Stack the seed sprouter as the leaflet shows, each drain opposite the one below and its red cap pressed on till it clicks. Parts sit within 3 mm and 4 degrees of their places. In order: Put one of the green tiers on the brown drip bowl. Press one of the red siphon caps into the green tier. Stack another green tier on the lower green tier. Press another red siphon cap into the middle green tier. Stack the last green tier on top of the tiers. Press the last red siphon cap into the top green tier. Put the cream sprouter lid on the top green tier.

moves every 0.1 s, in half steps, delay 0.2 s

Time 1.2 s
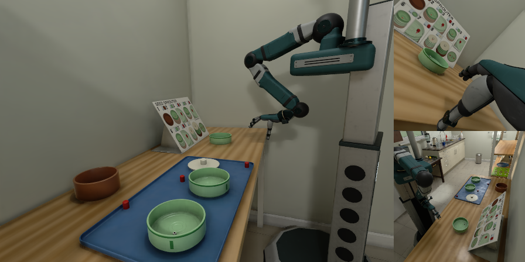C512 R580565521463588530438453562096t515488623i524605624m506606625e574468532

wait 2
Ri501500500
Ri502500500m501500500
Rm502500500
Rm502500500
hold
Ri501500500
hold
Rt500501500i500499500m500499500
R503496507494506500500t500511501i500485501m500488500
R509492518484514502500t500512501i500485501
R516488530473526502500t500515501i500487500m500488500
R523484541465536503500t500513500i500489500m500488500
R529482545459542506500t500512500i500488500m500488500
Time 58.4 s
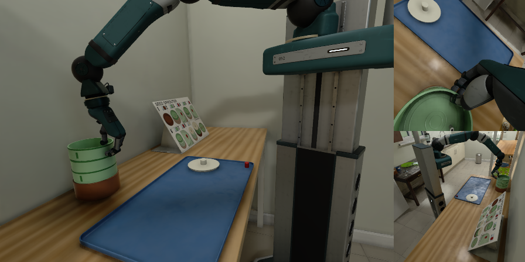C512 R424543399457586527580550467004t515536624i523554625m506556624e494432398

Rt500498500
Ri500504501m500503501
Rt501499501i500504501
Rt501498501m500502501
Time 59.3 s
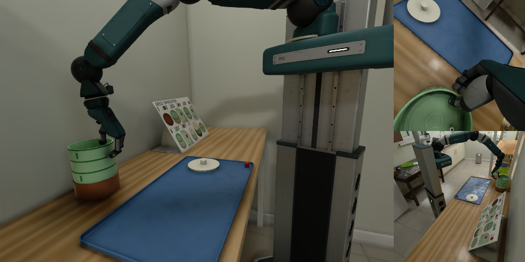C512 R424542399457586527580550467016t515531624i523562626m506563626e494431398

R533444513500498496500t500498500
R567462523500498489500m500501500
R599486534500498485500
R612502537500496483500
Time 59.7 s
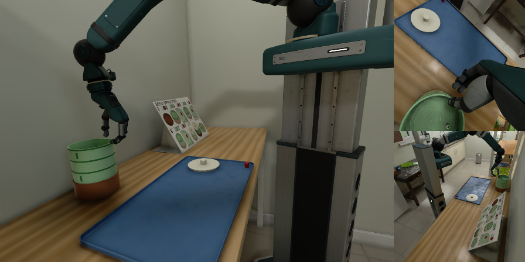C512 R432531401459588526582547468020t515529624i524564626m507564626e497417399

R616508538499498481500
R616512538499498481500
R614516538497498482500
R614520538497500482500
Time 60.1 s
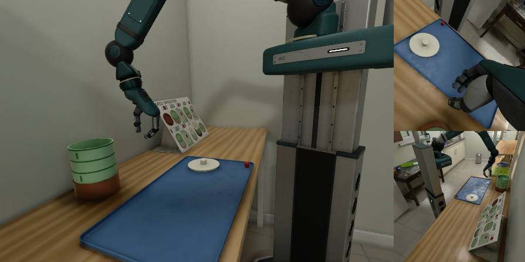C512 R457533409470592524588537470020t515529624i524564626m507565626e502406404

R614522537497502482500
R614524537497504482500
R611524535495506483500
R611526535495506483500
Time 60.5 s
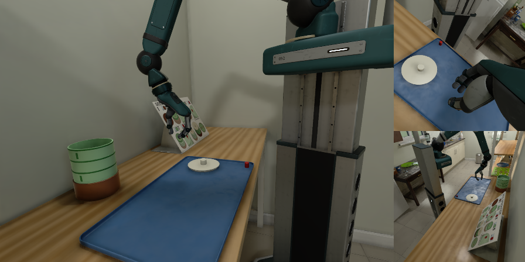C512 R482537418481596522591525468020t515529624i524564626m507565626e505402410

R611530535493508483500
R609534536494512485500
R609536536494516485500
R608540534491520484500
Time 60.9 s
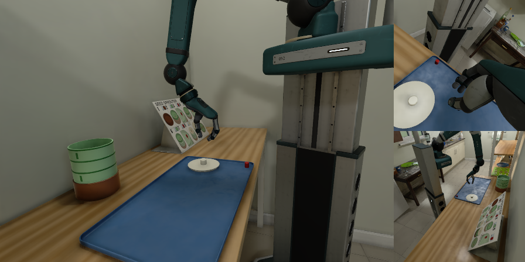C512 R507544426494598518591513461020t515529624i524564626m507565626e505404420

R604546534490522487500
R594550531491524488500
R581552526492526490500
R563554518494522491500
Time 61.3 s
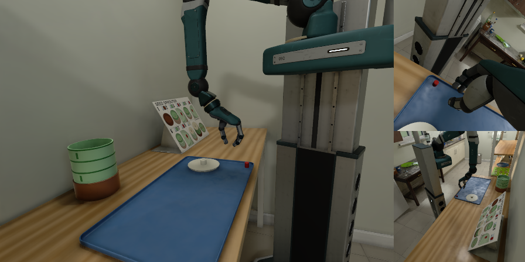C512 R530554433506599510584501446020t515529624i524564626m507565626e505414438

R544552513496518495500
R525544507499512496500
R510532503
R504518499
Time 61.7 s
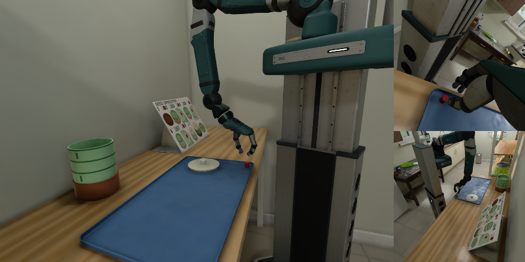C512 R541565436511599505576495435020t515529624i524564626m507565626e508426451

R500506500500500500500
R500500500
hold
R500502500
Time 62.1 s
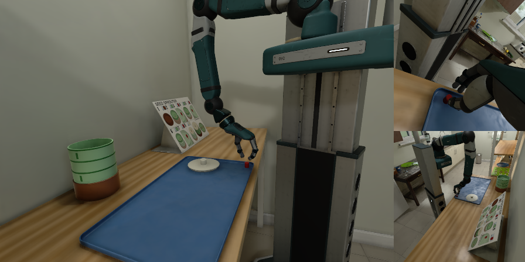C512 R541567436511599505575495434020t515529624i524564626m507565626e507429452

R502512499
R502522499
R502528499
R499528498t500505500i500494500m500494500
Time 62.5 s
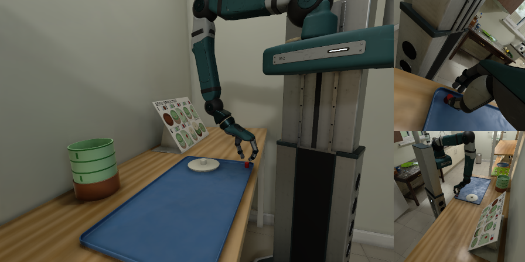C512 R541570436511599505575495434020t515529624i524564626m507565626e507431452

R499520498
R500514500t500505500i500493500m500494500
Rt500504500i500495500m500494500
Rt500500499i499497500m500499500
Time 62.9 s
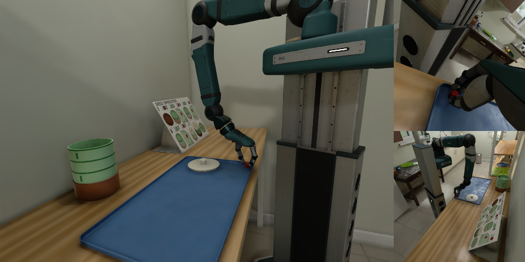C512 R541574436512599505575495434012t515533624i524559626m507559626e506436452

Rt501506498i499496498m500497498
Rt501513496i498494497m499495497
R500498500t502517495i498492497m499493497
R500486500m499494497
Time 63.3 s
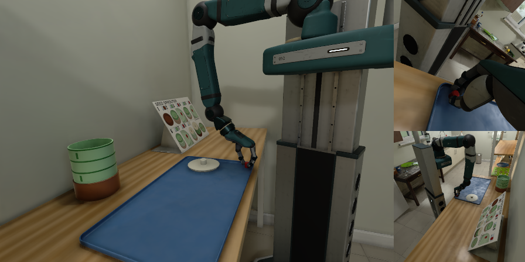C512 R541575436511599505575495434009t515533624i524557626m507558625e506436452

R499468498m500493497
R489448494507498501500i498491497
R476432488513498501500
R455424479523500504500
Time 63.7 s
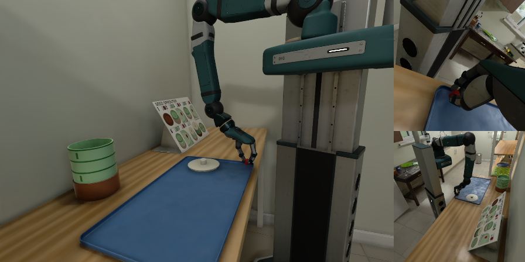C512 R540568435511599507576497435008t515534624i524557626m506558625e506429450

R432424471533502506500
R414430463539510512500
R404436459542520518500
R398444459537530524500
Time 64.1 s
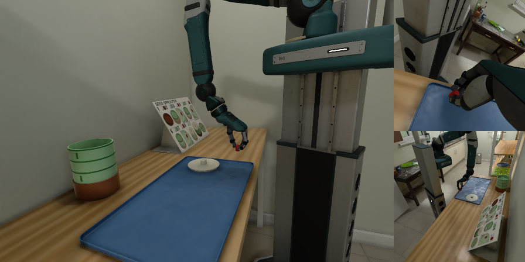C512 R526552430506595530574516434008t515534624i524557626m506558625e504410429

R391452459535540527500
R386458462530550531500
R380464464524556533500
R379468466518562534500
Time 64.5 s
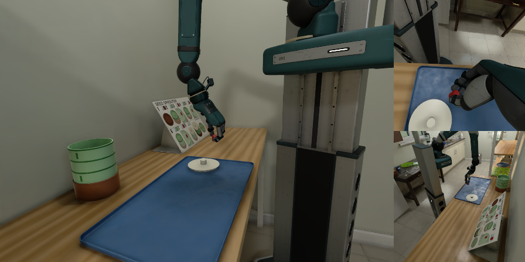C512 R503540421501584554547547425008t515534624i524557626m506558625e507398411

R380470470512566536500
R379472473506570536500
R379474473501572534500
R382476474496570534500
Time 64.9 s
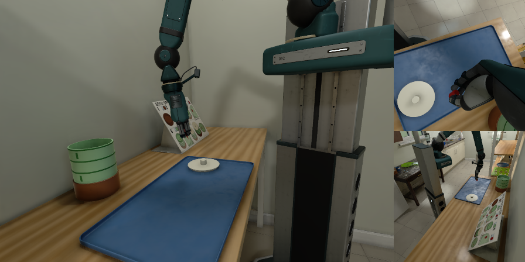C512 R477533413509580560494560421008t515534624i524557626m506558625e510395406

R385478475492570533500
R387480476488570535500
R388482478484570535500t500515495i498492497
R390486479478568532500
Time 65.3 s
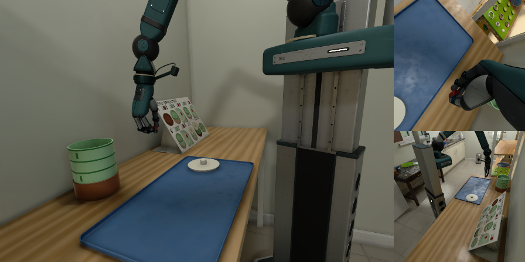C512 R453528407518586548441549435008t515534624i524557626m506558625e508396404

R393488480474568532500
R395492484470566533500
R397496485468564532500
R407504488467558530500
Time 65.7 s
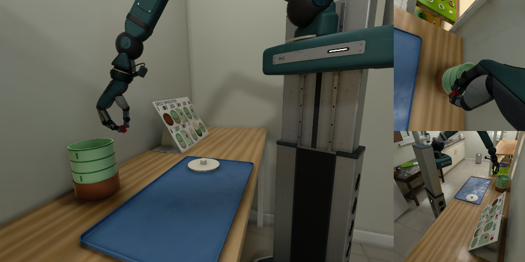C512 R430525402515596522408522468008t514534624i524557626m506558625e505401404

R416512488466552529500
R431524493471542524500
R447534495476532520500
R470540501485518512500
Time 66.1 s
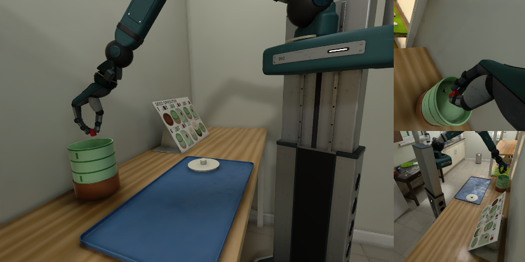C512 R411527397500600495400500503008t514534624i524557626m506558625e500410404

R489538504
R498524505
hold
hold
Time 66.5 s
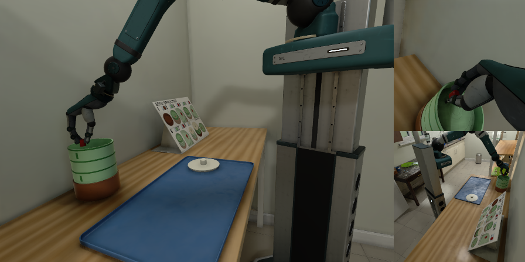C512 R407534397494599489401495511008t514534624i524557626m506558625e497417404

hold
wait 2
R502504499t503523491i498489495m499489494
R502508499t504529488i497486494m499486493
R500510500t504529487i497486494
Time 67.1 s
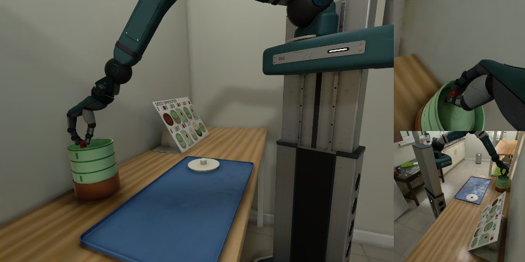C512 R407535397494599489401495511008t514534624i524557625m506558625e497418404

R501510502t504529487i497486494m499485492
R501510502i497485494
R500510500
R499510498
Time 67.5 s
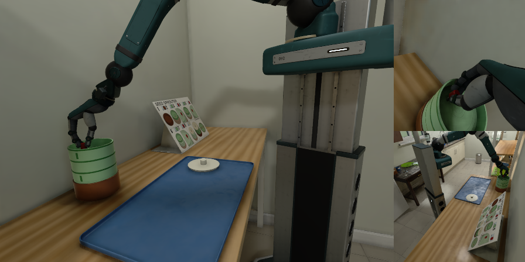C512 R407537397494599490401495511007t514536624i524556625m506558625e496419404

R500510500
R500510500
R500510500
R500510500
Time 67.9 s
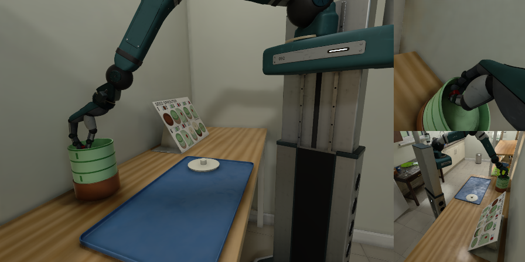C512 R407539397494599490401495511006t515536624i524556625m506558625e496421404

R502510499
R502510499
R502510499
R502510499
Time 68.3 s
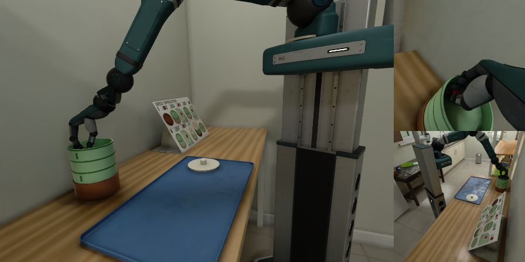C512 R407541397494599489401495511007t515536624i524556625m506558625e495423404

R503514501
R503518501
R502520499
R498502501500500500500
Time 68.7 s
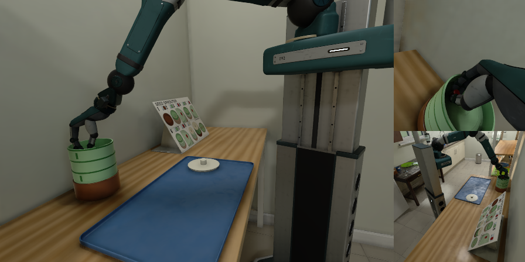C512 R407542397493599489401494511006t515536624i524556625m506558625e495424404

R500500500
hold
hold
hold
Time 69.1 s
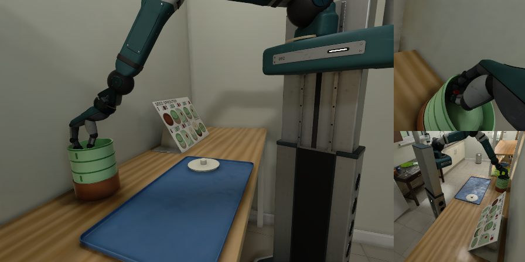C512 R407542397493599490401494511006t515536624i524557626m506558625e495424404

R502502499499500498500
Rt503526488i497486494
Rt502513496i498493498m500492497
R502500499t500499500i500501500m500501500
R502498499t500498500i500503500m500502500
Rt500496500i500504500m500504500
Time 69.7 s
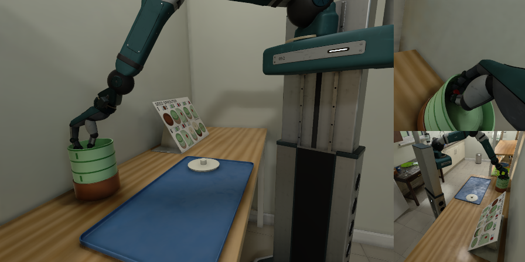C512 R407542397493599489401495512008t515535624i525557626m507559626e495423404

Ri500504500m500504500
Rt500497500i499503500
Rt500499500i499503500
R500488500
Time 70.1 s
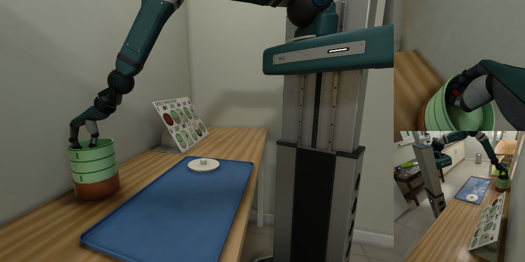C512 R407542397494599489401495512017t515531624i525562626m506563626e495423404

R500466500t500499501
R518456508t500492501i500508500m500508500
R546456523502502499500t500492500
R574468539502504499500
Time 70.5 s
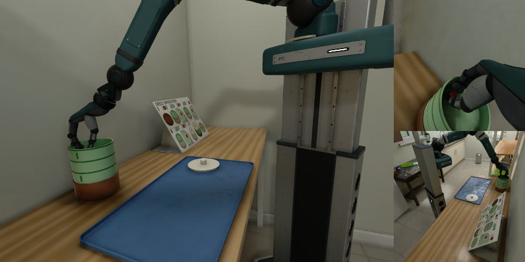C512 R409536398493599490401495512022t515529625i524565626m506565626e497418404

R596484552504506499500
R610498560504506499500
R614506560504506500500
R614510560504508500500
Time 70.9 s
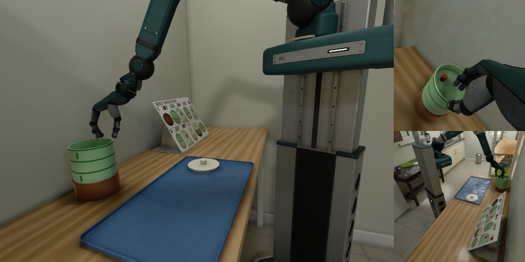C512 R428532408493599492401494515034t515523624i524571626m506571626e503404409

R612514561504510499500
R612520561503512497500
R612524561506512498500
R611530561506512498500
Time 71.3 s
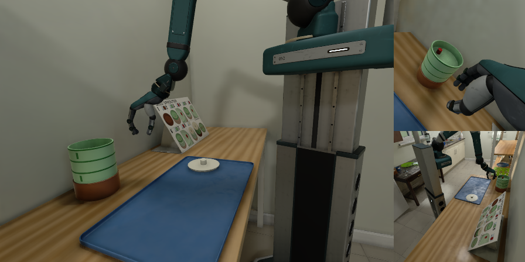C512 R453535420492600495403494523034t515523624i524571626m506572626e507399417

R610536560504516499500
R608542560504518499500
R605548559506518498500
R595556555504518499500
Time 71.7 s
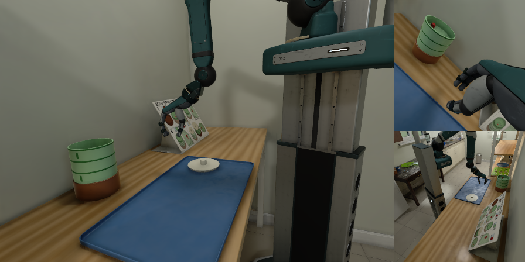C512 R477542432492600499406493533034t515522624i524571626m506572626e507403428

R583564547503518497500
R566566536503514497500
R545564527502510499500
R528556517502508499500
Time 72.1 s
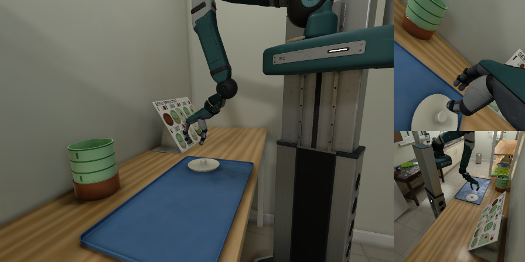C512 R494555442494600502411494544034t515522624i524571626m506572626e504419441

R514544509
R506528504
hold
hold
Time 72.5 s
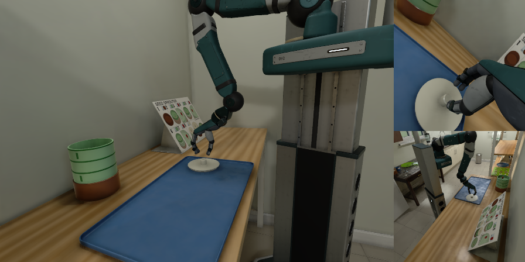C512 R498565444494600503412494547034t515522624i524571626m506572626e503430446

R501502502
R500512500
R500522500
R500528500
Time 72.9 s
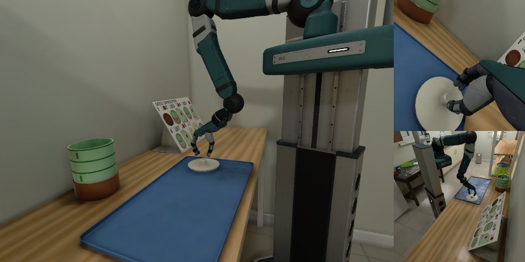C512 R498566444495600503412494547034t515522624i524571626m506572626e503432446

R502528499t500505500i500493499m500494499
R500520500
R500514500t500505500i500494500m500495500
Rt500504500i500496500m500496500
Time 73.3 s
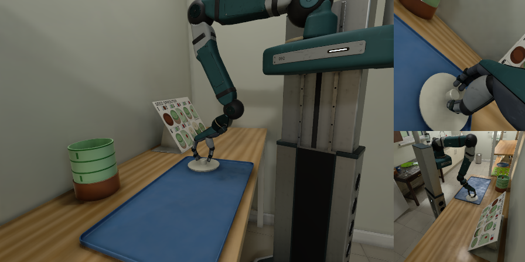C512 R499572444495600503412494547026t515526624i524566625m506567625e502438446

Rt500504500i500496500m500496500
R500500500t500499500i500494500m500495500
Rt501503499i499498499m500499499
R500498500t501509498i499497499m500497499
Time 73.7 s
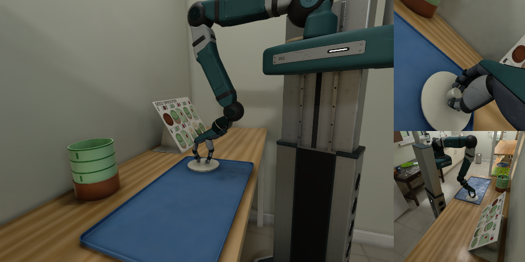C512 R498573444495600503412494547021t515527625i524563626m506564625e502438446

R500486500t502517496i499496498m500496498
R498468501t502517496i499493498m500494498
R492446497500498500500i499491497m499492497
R484428491500496500500
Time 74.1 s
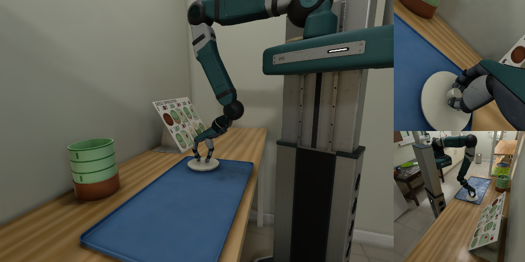C512 R498569444494600503412494547019t515530624i524563625m507564625e503435446

R461412483500490500500
R438406473500484500500t501515495i498492498
R421412463500480500500
R409422456500480500500
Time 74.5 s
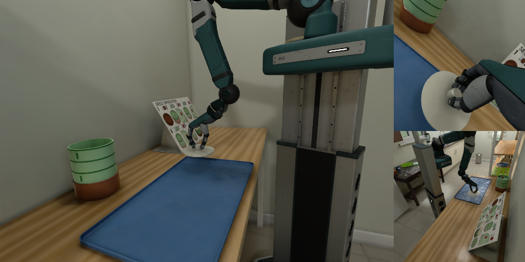C512 R490551441494600503409493541018t515529624i524562625m506563625e505414438

R398432455500480500500
R392440450500480500500
R389448449500480500500
R389456447500482500500
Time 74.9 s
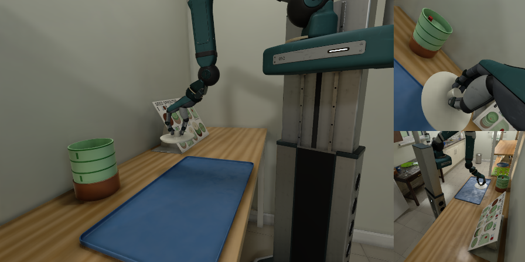C512 R469536432494600502404494526018t515529624i524562626m506563625e510398425

R386462446498484501500
R383466445499486503500
R383472445499486503500
R386476446500486500500
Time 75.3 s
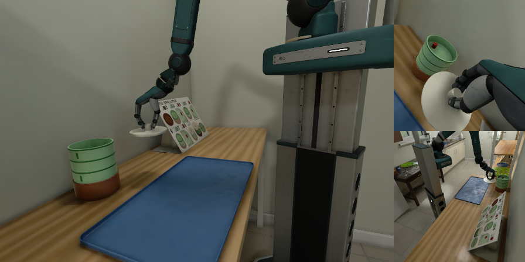C512 R444528421494600501401494514018t515529624i524562626m506563625e510396416

R391484449500488500500
R399488452499490503500
R415496461499494503500
R432504469499494503500
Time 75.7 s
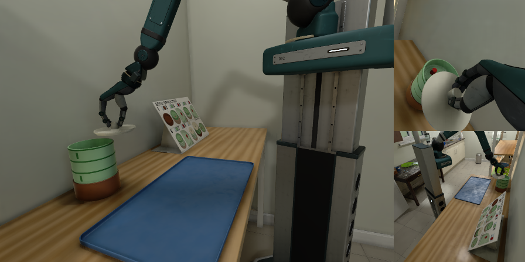C512 R420524411494600501400494505018t515529624i524562626m506563625e505402410

R452512476
R468514485
R486510493500498500500
hold
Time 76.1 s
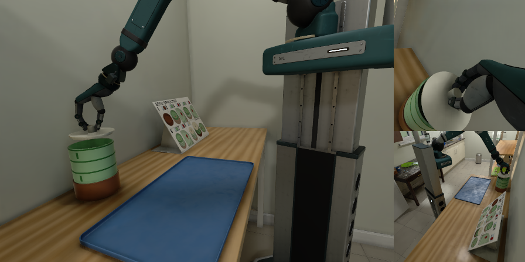C512 R409526405494600500400494502018t515529624i524562626m506563625e500410407

hold
hold
R500500500
R500506500
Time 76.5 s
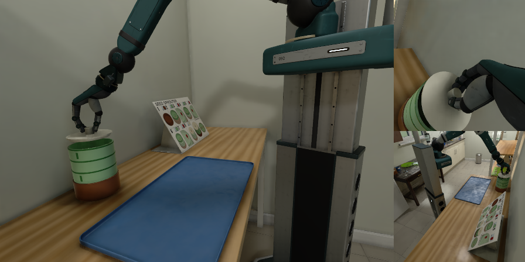C512 R409526405494600500400494501018t515529624i524562626m506563625e500411407

R500516500t500515496
R499524498
R499526498
R500522500
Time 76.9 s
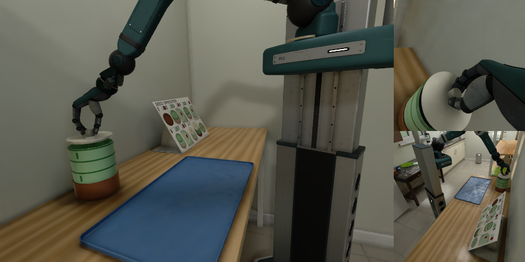C512 R408530405494600500400494501018t514529624i524562625m506563625e499413407

R500516500
R500510500
hold
hold
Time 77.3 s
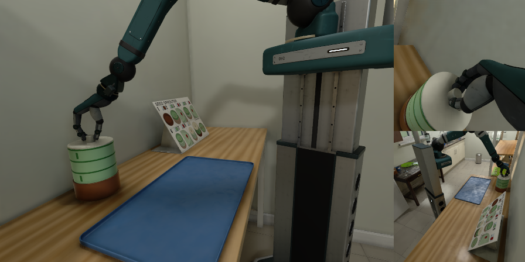C512 R408533405494600500400494501018t513529624i524562625m506563625e498416407

Rt502512497i499494498m500494498
Rt501504499i500498499m500498499
Rt500499500i500501500m500501500
Rt500497500i500503500m500503500
Rt500495500i500505500m500505500
Rt501495500i500508500m500506500
Rt502497500i500505500m500504500
hold
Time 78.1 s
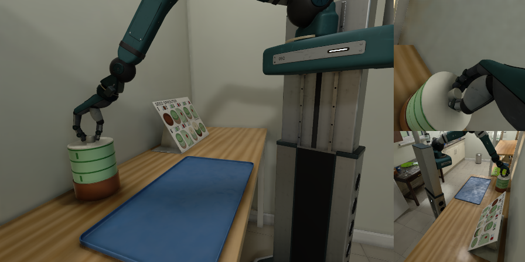C512 R408534405494600500400494501027t513525624i524566625m506567625e498416407

Rt501501500
Rm501500500
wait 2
R500484500
R503464501
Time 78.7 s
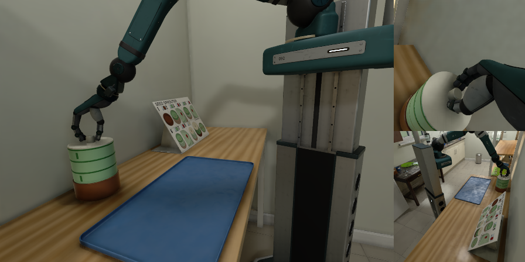C512 R408534405494600500400494501031t515524624i524570625m507570625e498416407

R511446500
R522432500
R543428500
R565430500
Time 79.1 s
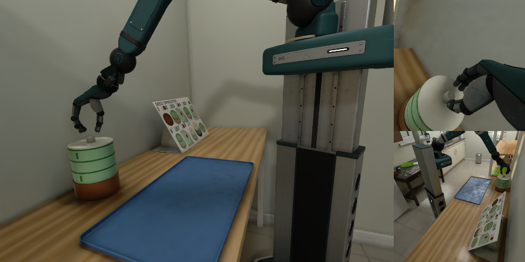C512 R411523405493600500400493501031t515524624i524570625m507570625e502407407

R576444502
R578460501
R569478500
R558490500
